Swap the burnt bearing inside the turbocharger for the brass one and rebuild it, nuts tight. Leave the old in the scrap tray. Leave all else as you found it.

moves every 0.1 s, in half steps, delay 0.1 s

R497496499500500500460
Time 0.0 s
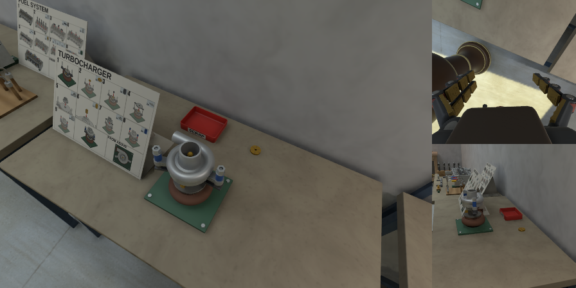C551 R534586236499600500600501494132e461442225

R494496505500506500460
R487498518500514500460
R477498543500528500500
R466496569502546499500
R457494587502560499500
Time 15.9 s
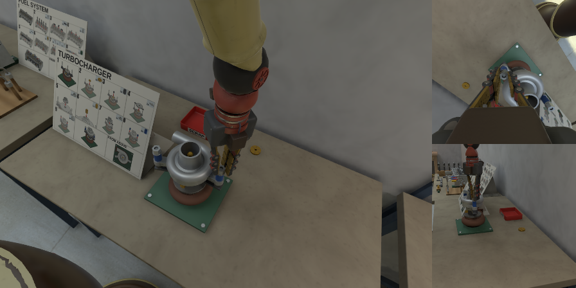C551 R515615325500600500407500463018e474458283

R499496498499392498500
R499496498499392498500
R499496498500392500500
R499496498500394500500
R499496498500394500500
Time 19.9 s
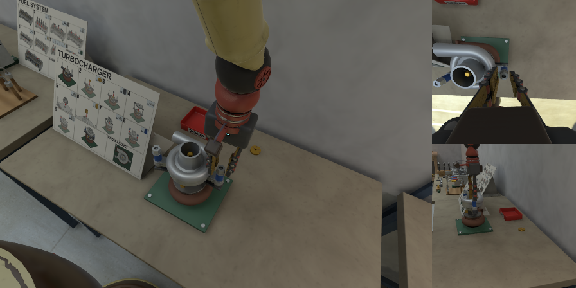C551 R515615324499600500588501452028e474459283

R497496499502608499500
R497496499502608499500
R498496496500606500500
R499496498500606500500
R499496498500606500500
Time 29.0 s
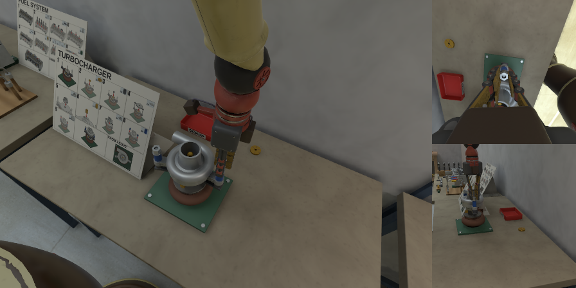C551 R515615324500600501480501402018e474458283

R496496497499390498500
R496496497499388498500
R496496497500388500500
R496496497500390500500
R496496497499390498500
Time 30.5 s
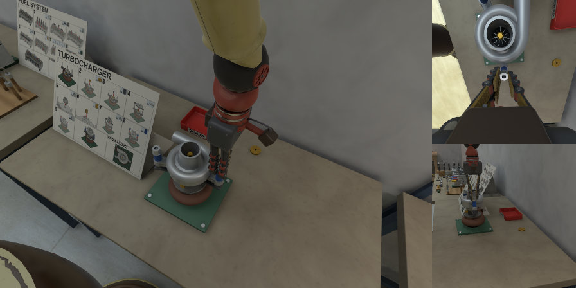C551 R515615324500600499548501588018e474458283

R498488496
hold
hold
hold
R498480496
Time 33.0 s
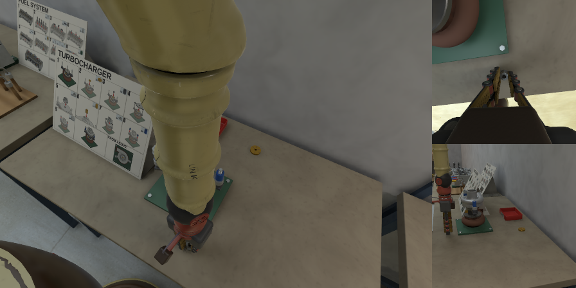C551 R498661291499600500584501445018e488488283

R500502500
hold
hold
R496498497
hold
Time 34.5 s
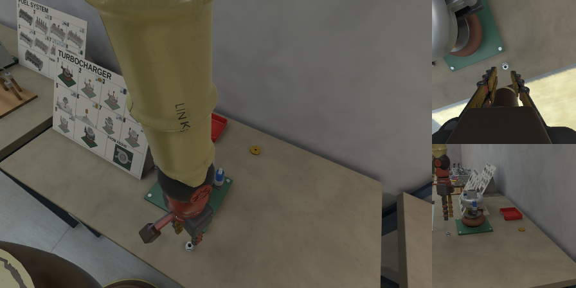C551 R497639292500600501569500428034e482467279

R483392529499580503500
R479396538499578503500
R471404548501580502500
R465414558501580502500
R458432573501580502500
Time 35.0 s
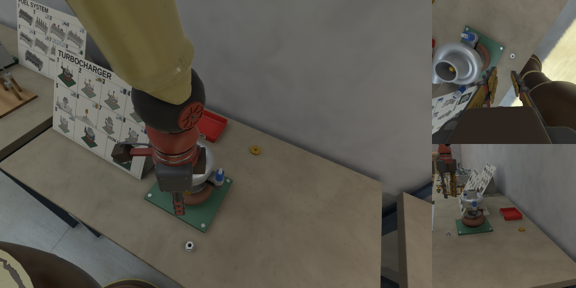C551 R491610302500600501498501400034e464446272

R453450584499580503500
R449474593499580503500
R446496597501578502500
R446518592504570503500
R452532583504560503500
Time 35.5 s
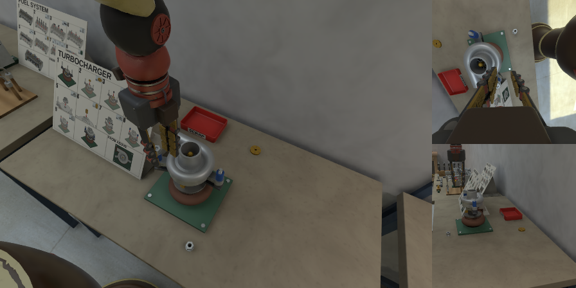C551 R479602326501600499433500426034e452442279

R463538559503542501500
R476540537503524501500
R488534515503512501500
R496528502
R500518500
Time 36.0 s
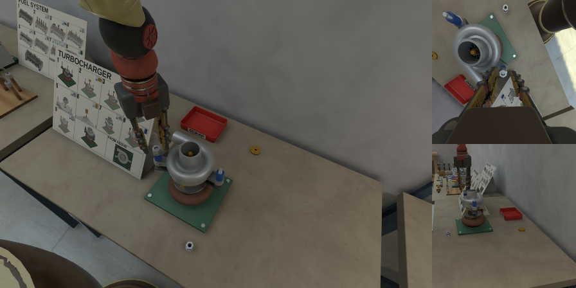C551 R472613338501600500415500447034e451450292

R499512498501500502466
R499508498
hold
R499500498
hold
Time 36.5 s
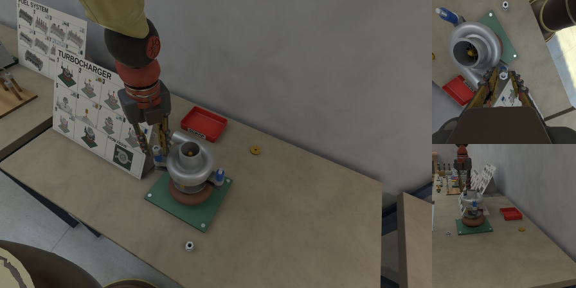C551 R472616338500600500415500447032e452453294

hold
hold
hold
hold
R496496496500456500500
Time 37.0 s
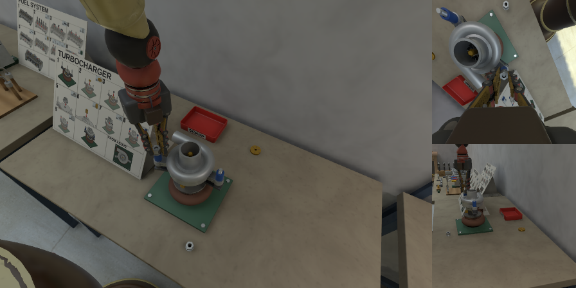C551 R473616338500600500415500447018e453453294

R496496496500414500500
R496496496499396498500
R496496497499394498500
R498496496500392500500
R498496496500394500500
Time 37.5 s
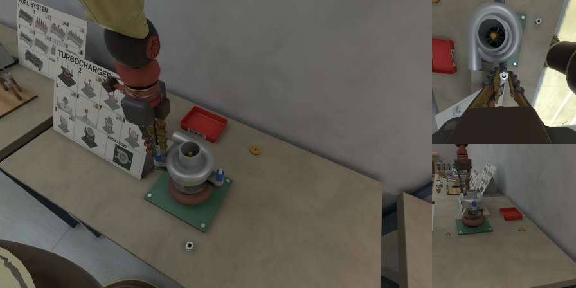C551 R473616338500600500477500403018e452453294

R496496497500394500500
R496496497500394500500
R497496499500394500500
R497496499500394500500
R497496499500394500500
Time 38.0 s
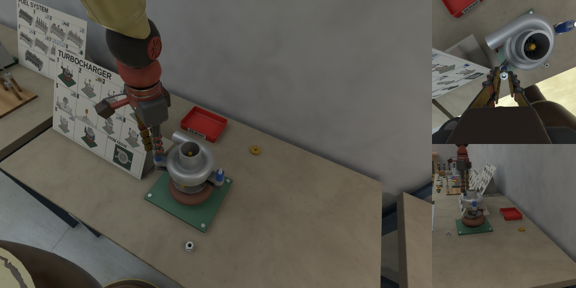C551 R473616338499600500560501420018e453453294

R497496499500394500500
R496496500499394498500
R496496500501394497500
R496496500500394500500
R496496500500394500500
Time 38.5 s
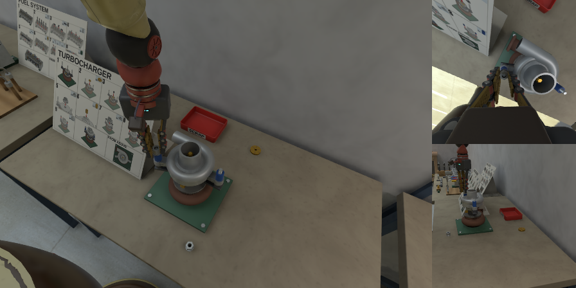C551 R473616337500600499600500505018e452453294

R496496500500394500500
R495496498500394500500
R493496499500394500500
R493496499500394500500
R493496499500394500500
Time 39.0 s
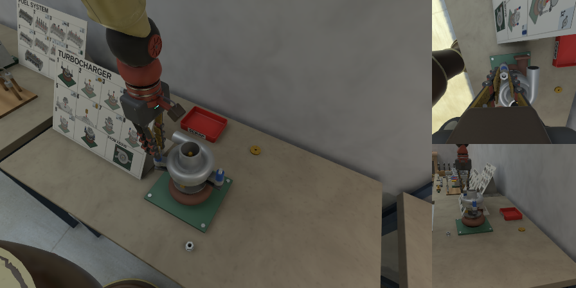C551 R473616338500600499544501590018e452453294

R493496499500394500500
R492496497500394500500
R492496497500400500510
R494496496500430500500
R494496496500466500500
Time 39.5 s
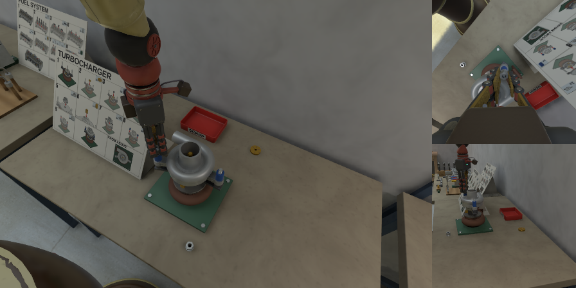C551 R473616338501600499455501589018e452453294

R494496496500488500500
hold
hold
hold
hold
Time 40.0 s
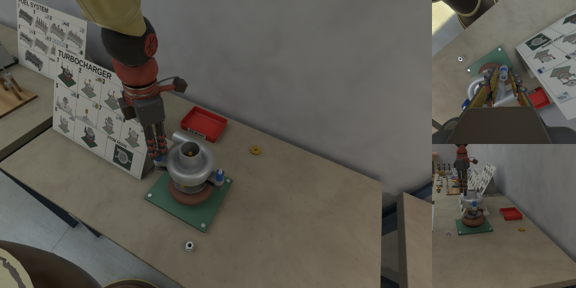C551 R472615338501600500447501585028e452453293

hold
hold
R499498498500544500500
R499498498501588502500
R498496496501606502500
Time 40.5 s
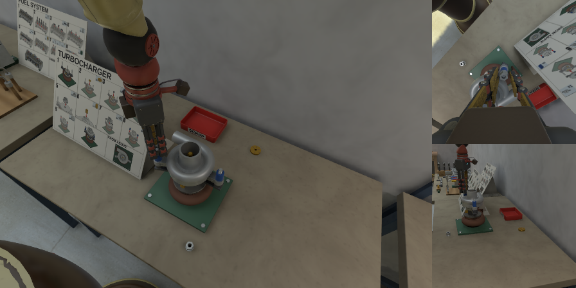C551 R472615338501600499457501590028e452453294

R499496498500606500500
R499496498500606500500
R499498498500608500500
R499496498500608500500
R499496498500606500500
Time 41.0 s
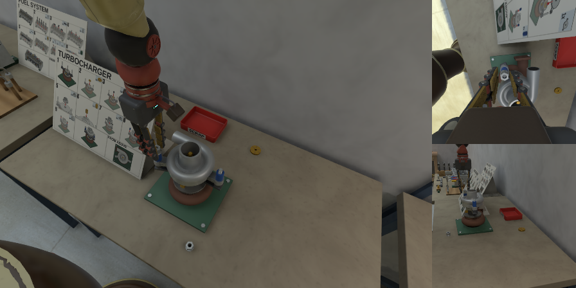C551 R472616338500600499560501580028e452453293

R500496500500606500500
R499498498500606500500
R499498498502608499500
R499496498502608499500
R499496498501606502500
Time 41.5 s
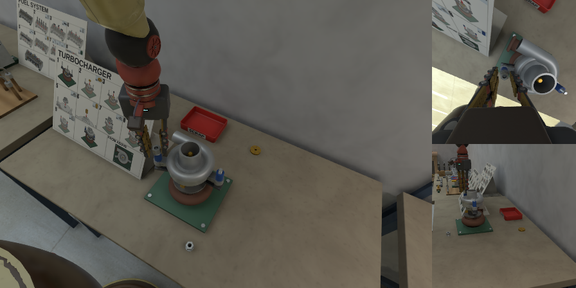C551 R473616338500600500600500494028e452454293

R499496498501606502500
R501498497500606500500
R501496497500606500500
R499496498501606502500
R499496498501608502500
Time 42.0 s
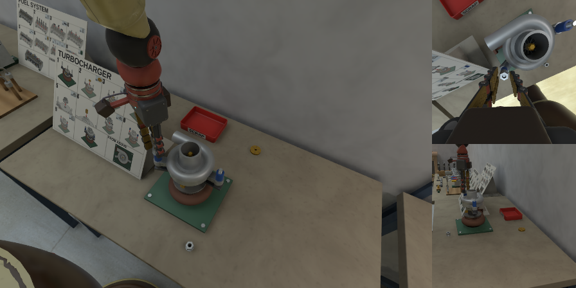C551 R473616338500600500559500419028e452453293

R498498496500608500500
R499498498500606500500
R499496498500606500500
R499496498500606500500
R499496498500606500500
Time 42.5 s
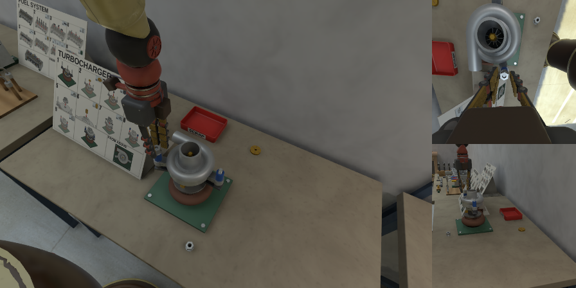C551 R473616338500600500465500406028e452453293

R499498498502608499500
R499498498502608499500
R498496496501602502481
R499496498501574502500
R499498498500544500500
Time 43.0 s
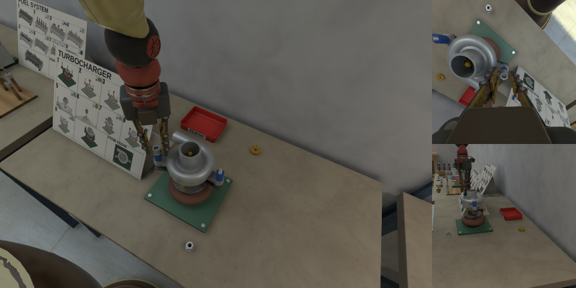C551 R473615338500600500401500484028e452453293

hold
R499496498500506500500
hold
R501496497502500499491
R499496498502500499491
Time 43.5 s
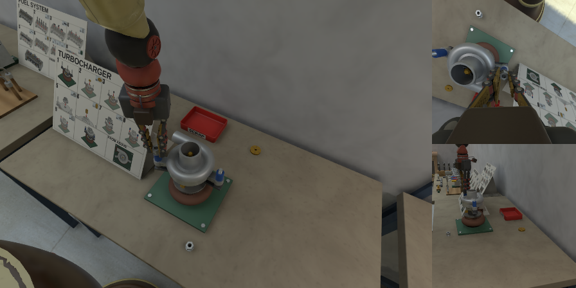C551 R473616338500600500400500497019e452454293

R499496498500500500491
hold
R499496498500476500500
R499496498499434498500
R501496497499404498500
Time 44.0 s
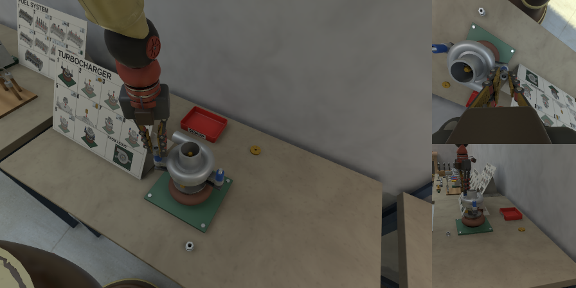C551 R473616338500600501401500484018e452453293

R501496497499394498500
R501496497500392500500
R501496497500392500500
R501496497499394498500
R501496497499394498500
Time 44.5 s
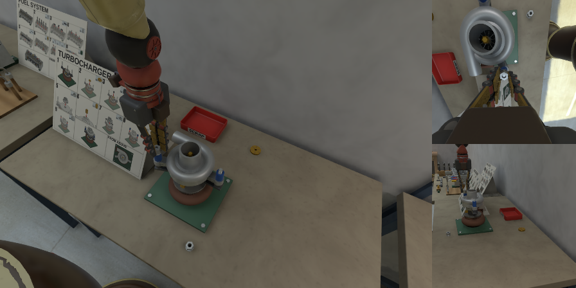C551 R473616338499600500458500409018e452454293

R501496497500392500500
R502496499500392500500
R502496499502392499500
R502496499502394499500
R500496500501394497500
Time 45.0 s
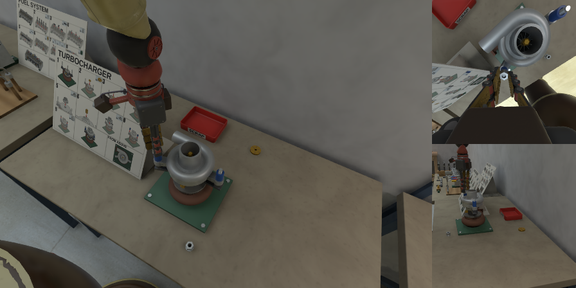C551 R473616338499600500552501415018e452454293

R500496500501392497500
R500496500502392499500
R500496500500394500500
R500496500499394498500
R500496500502392499500
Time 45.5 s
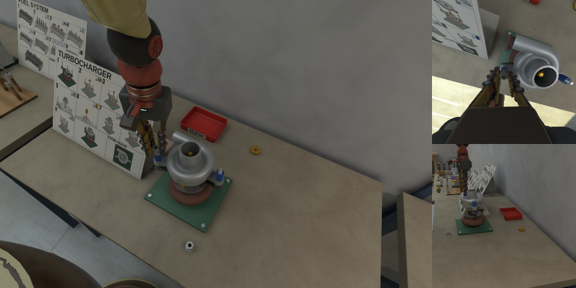C551 R473615338499600499600501496018e452454293

R500496500502392499500
R500496500501392497500
R500496500501392497500
R500496500502394499500
R499496498502394499500
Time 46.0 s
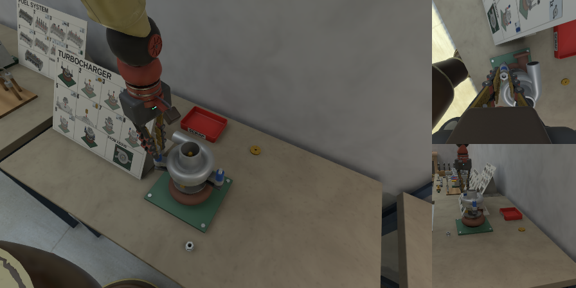C551 R473615338500600499558501582018e452454293

R499496498502392499500
R499496498502392499500
R499496498502394499500
R499496498502412499510
R499496498502442499500
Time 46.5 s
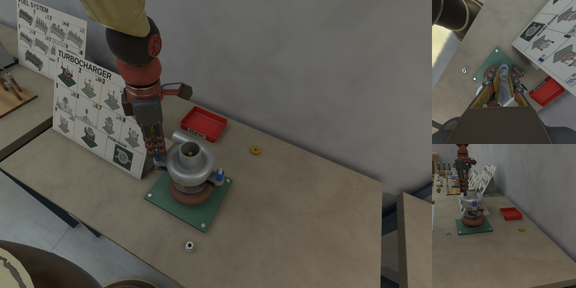C551 R473615338500600499465501594018e452454292

R499496498502468499500
hold
hold
hold
hold
hold
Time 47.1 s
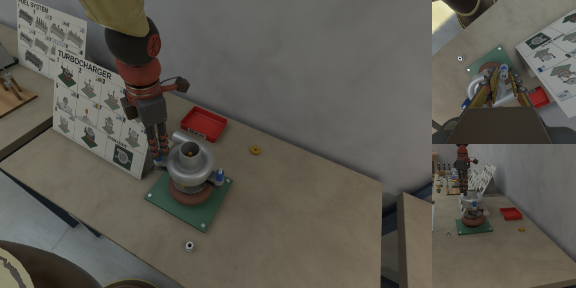C551 R473615338500600500447500585028e452454292

R499496498500544500500
R499496498500588500500
R499496498500608500500
R498498496500608500500
R498498496500608500500
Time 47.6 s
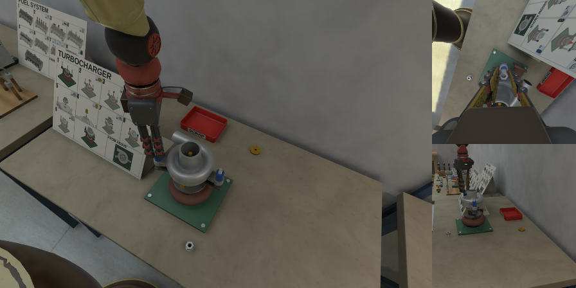C551 R473615338500600500496500600028e452454292

R499498498500608500500
R499496498501608502500
R499496498501608502500
R499496498500608500500
R499496498500608500500
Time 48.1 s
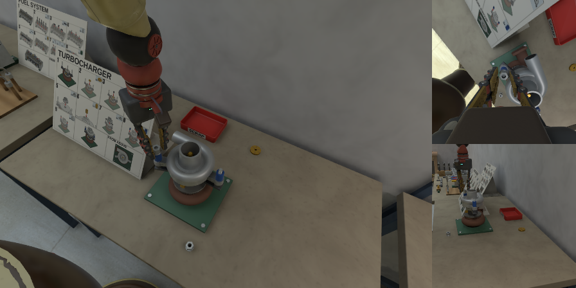C551 R473615338499600499587501549028e452454292

R497496499500608500500
R498498496500608500500
R498498496500608500500
R499496498501608502500
R499496498503608501500
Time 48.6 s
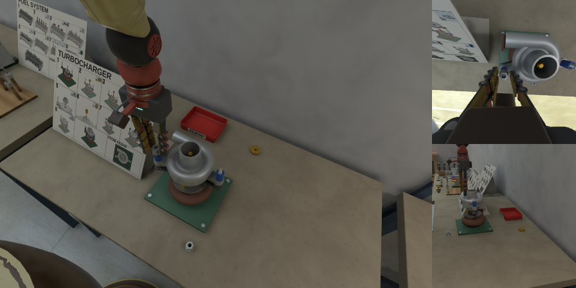C551 R473615338500600499593500463028e452454292

R499496498500608500500
R498498496500608500500
R500496500500608500500
R499498498500608500500
R499496498500608500500
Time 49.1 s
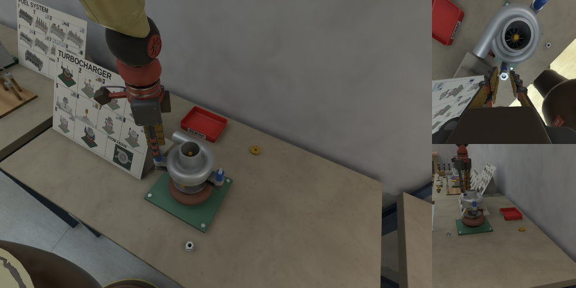C551 R473615338500600500509500400028e452454292

R498496496503608501500
R499496498503608501500
R498498496500608500500
R498498496500608500500
R497496499500608500500
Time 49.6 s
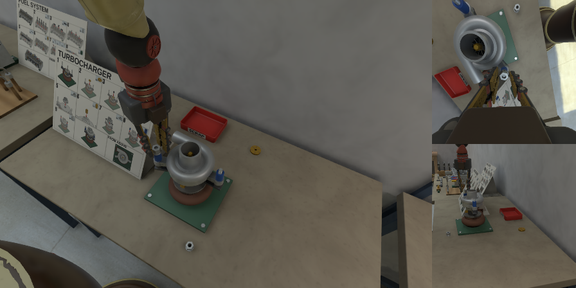C551 R473615338500600500421500439028e452454292

R499496498500602500481
R499496498500576500500
R499498498500544500500
R499496498502520499500
hold
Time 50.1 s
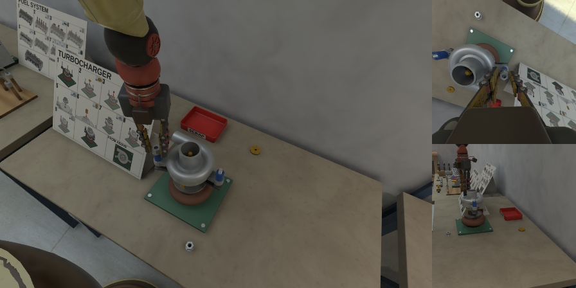C551 R473615338500600500400500502028e451454292

Re511496521
R499498498500498500479
R499498498
hold
R499498498500500500500
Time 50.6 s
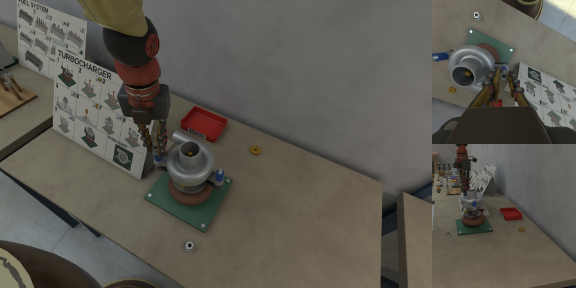C551 R473615338501600500400501503018e452453293

R499498498500492500500
R499498498500456500500
R499498498500416500500
R499498498500396500500
R499498498500392500500
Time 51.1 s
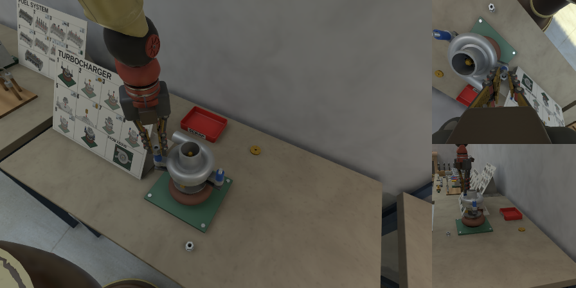C551 R473615338500600501407500462018e452453293

R499498498499392498500
R499498498499392498500
R499498498500392500500
R499498498500392500500
R499498498499392498500
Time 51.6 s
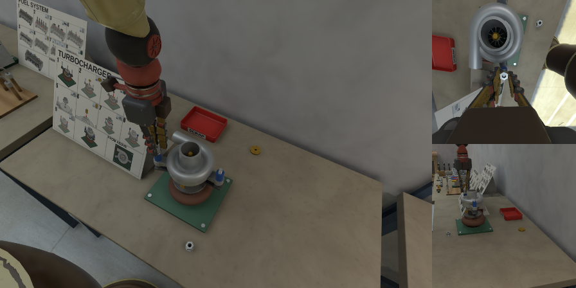C551 R473615338499600500481500402018e452453293

R499498498500392500500
R499498498500392500500
R499498498502392499500
R499498498502392499500
R499498498499392498500
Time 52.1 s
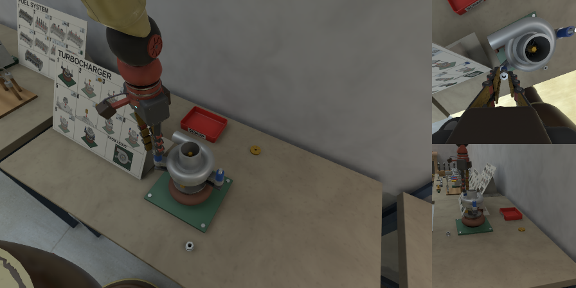C551 R473615338499600500572501431018e452453292

R499498498499390498500
R499498498502390499500
R499498498502392499500
R499498498499392498500
R499498498499392498500
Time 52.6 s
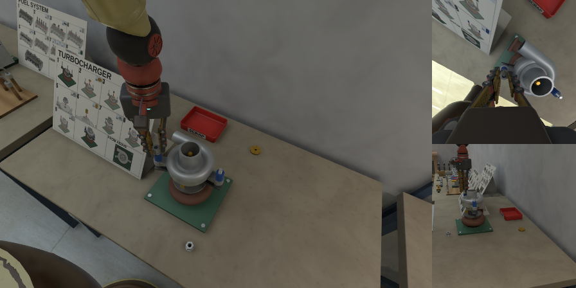C551 R473615338499600499597501524018e452453292

R499498498502392499500
R499498498502392499500
R499498498499392498500
R499498498499392498500
R499498498502392499500
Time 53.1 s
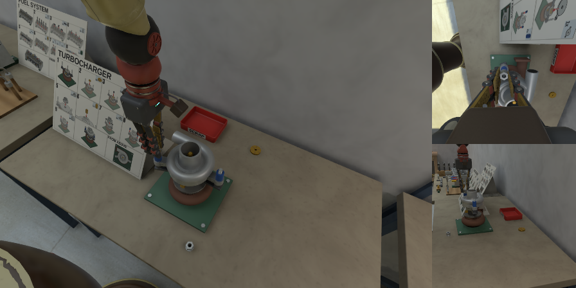C551 R473615338500600499533501595018e452454292

R499498498502392499500
R499498498500398500510
R499498498500424500500
R499498498502456499500
R499498498502480499500
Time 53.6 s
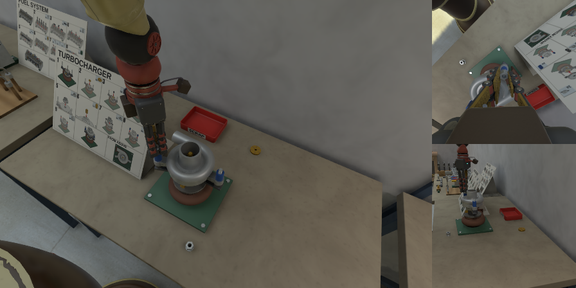C551 R473615338500600499451501587018e452453292

hold
hold
hold
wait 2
R499496498500542500500
R499496498500584500500
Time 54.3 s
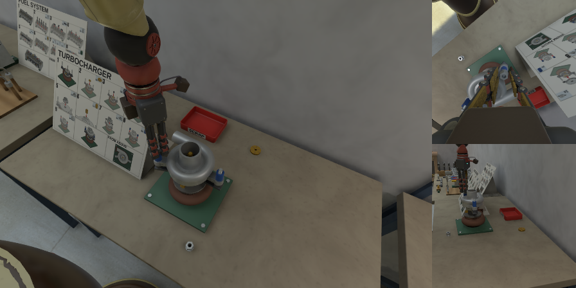C551 R473615338500600500447500585028e452453292

R499496498500602500500
R498498496500604500500
R498498496500604500500
R499496498500602500500
R499496498500602500500
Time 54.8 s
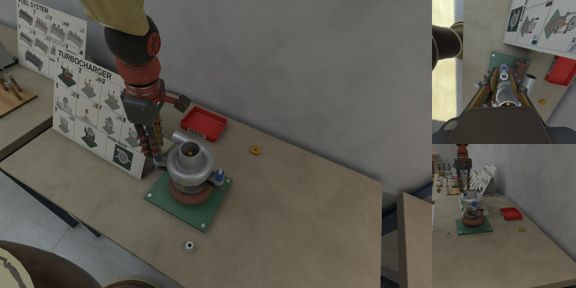C551 R473615338500600499531501595028e452454292

R499496498501602502500
R498498496501602502500
R499498498500604500500
R499498498500604500500
R499496498500602500500
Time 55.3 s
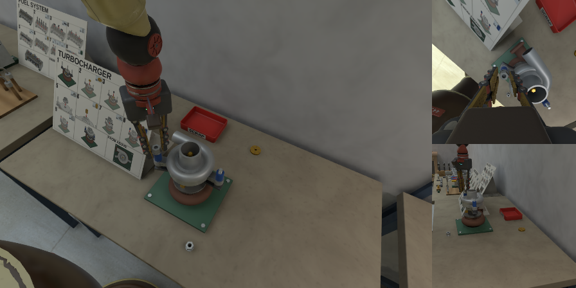C551 R473615338499600499592501540028e452454292

R498496496500602500500
R498496496500602500500
R499496498500602500500
R499496498500602500500
R499498498503604501500
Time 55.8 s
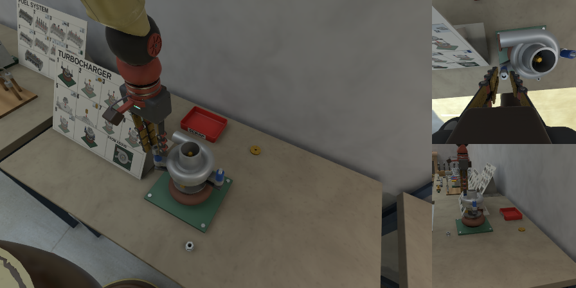C551 R473615338499600500580500440028e452453292

R499498498503604501500
R499496498500602500500
R499496498500602500500
R499498498500602500500
R498498496501596502481
